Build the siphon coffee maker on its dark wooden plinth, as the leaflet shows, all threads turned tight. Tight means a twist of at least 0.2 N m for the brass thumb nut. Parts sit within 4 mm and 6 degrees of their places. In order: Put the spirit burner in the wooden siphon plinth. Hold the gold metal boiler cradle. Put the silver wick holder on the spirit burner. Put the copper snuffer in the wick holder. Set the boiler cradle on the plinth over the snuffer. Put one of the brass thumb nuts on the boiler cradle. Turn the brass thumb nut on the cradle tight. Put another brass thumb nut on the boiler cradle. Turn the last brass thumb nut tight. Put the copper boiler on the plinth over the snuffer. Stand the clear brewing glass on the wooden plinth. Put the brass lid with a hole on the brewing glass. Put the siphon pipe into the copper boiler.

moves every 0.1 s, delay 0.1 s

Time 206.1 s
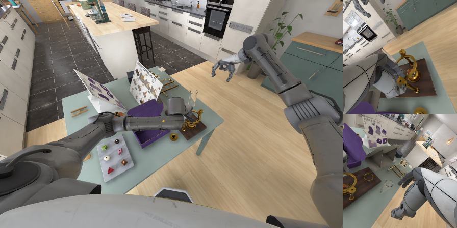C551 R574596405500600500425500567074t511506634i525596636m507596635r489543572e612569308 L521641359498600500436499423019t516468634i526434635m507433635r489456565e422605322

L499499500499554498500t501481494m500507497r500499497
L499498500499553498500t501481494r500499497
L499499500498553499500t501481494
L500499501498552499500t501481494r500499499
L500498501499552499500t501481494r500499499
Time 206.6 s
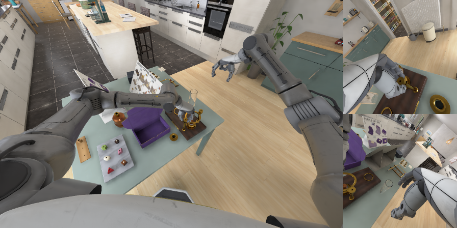C551 R574596405500600500425500567074t511506634i525596636m507596635r489543572e612569307 L521641358498600500401498510019t516468634i526434635m507433634r489454561e414579335

L500498500499553499500t501481495
L501498499499554500500t501482495
L501498499499554500500t501482494
L501498498499555500500t501482494m499508497
L501498498499555501500t501485495i498509497m499507498
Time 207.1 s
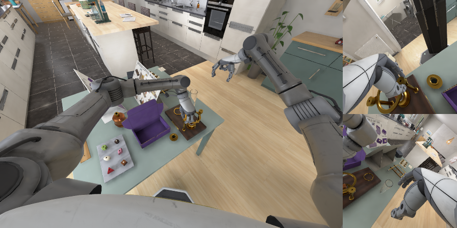C551 R574596405500600500425500567074t511506634i525596636m507596635r489543572e612569307 L521641358500600500452500588019t516467634i526433636m507432635r489454560e435572341

L501498498500555501500t500494499i499504499m500503499e563491498
L501498498500553501500t500501500i501500500m501500500
L500498498500537501500i500499500m501499500
L500499498500514501500m500499500
L498499498501486501500t500501500i499499500m500498500
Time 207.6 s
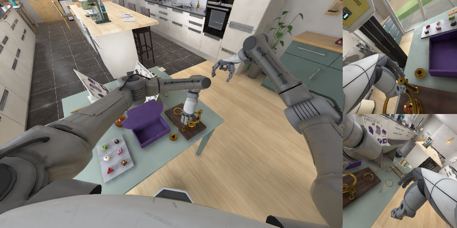C551 R574596405500600500425500567074t511506634i525596636m507596635r489543572e611569307 L521641358500600499531501595022t515469634i527431636m507431635r489454560e459569340

L498499498501462501500t500502500i500498500m500497500e473504503
L498499499500449500500t499506500i500493500m500494500r500501502
L498499500500446500500t499507500i500493500m500494500r500501506e450507501
L498499499500446499500t499504500r500501507
L499498499500445499500t500501500r500501506
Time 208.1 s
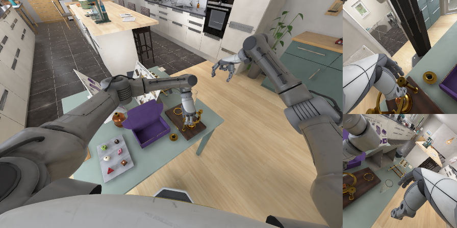C551 R574596405500600500425500567074t511506634i525596636m507596635r489543572e612569307 L521641358498600500458499591036t514476634i526424636m507425635r489455564e444571341

L499498499501445499500t500499500r500501505e447503493
L498499500501445499500i499500499r500501504
L498500499501447498500e458510487
L499499498501448498500e467531480
L500499497501448498500
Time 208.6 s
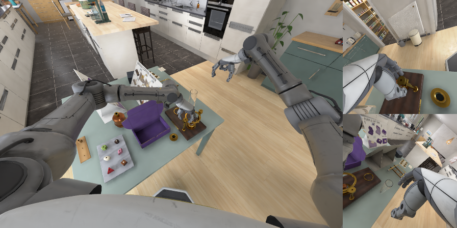C551 R574596405500600500425500567074t511506634i525596636m507596635r489543572e612569307 L521641359497600500401497516036t514475634i525424635m507424635r489456571e418573338

L500499497501447498500e491553472
L500499498502446499500
L500499498502445499500
L501499499502445500500
L501499499502446500500i500499500
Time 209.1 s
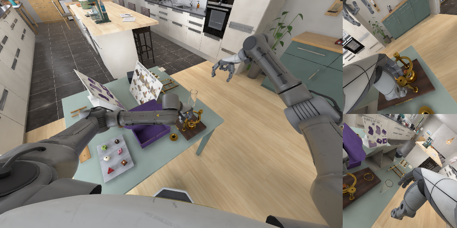C551 R574596405500600500425500567074t511506634i525596636m507596635r489543572e612569307 L521641358500600498432499427036t514475634i525423635m507424635r489456571e415598325

L500499499502446501500t501496500i500502500m500504500
L500499498501446502500t501495500i500503500e556524487
L500499498501461502500m500505500
L500498498502482502500t501496500i500503500m500505500
Li500503500m500505500
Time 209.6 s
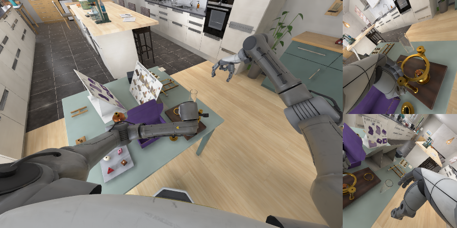C551 R574596405500600500425500567074t511506634i525596636m507596635r489543572e611569307 L520641359500600499508499400028t515471634i525426635m507429635r489456571e437614316

Lt501497500i500503500m500505500
Lt500501500i500503500m500499500
Li500503501m500499500
L500500499500507500500i500503501
L499500500499526500500i500505500
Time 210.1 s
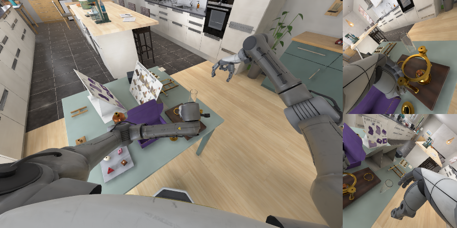C551 R574596405500600500425500567074t511506634i525596636m507596635r489543572e612569307 L521641358499600500508500400024t515470634i525430636m507430635r489456571e439614316

L499499500499545499500i500507500e453479514
L498499499500553499500t500494499i500504499m499503499
L498499499500554499500t501486497i499505498m499507498r500500497
L498499499499554499500t502479494i498509496m499509496
L499499499498554498500t502480494r500500497e470452523
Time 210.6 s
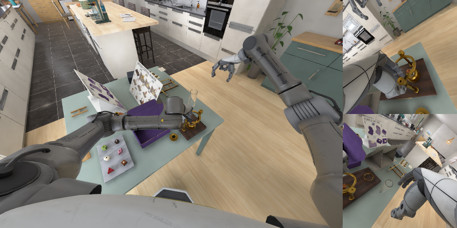C551 R574596405500600500425500567074t511506634i525596636m507596635r489543572e612569307 L521641358498600501432499427020t515469634i526433636m506433635r489456569e420603323

L499499499498555498500t502480494i498511496m500509497r500500497
L499498500499554498500t502480494m500508497r500500497
L499499500499552499500t501480494r500500497e513450526
L499498500499551500500t501481494r500499497
L499498500499552500500t501481494r500499497
